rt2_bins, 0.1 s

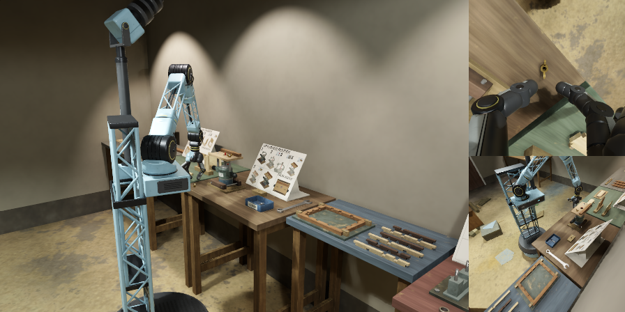R 368 543 911, -6 2 -100, -84 54 6, 28, tips 0 -26 176, 30 125 157, 0 24 178, -30 124 157. Base. Camera -189 -1561 1564, 36 90 -23, 93 -38 -1

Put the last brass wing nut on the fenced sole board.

0 128 128 124 127 128 128 207 128 128 128 128 128 128 128 128 128 128 128 128 128 128 128
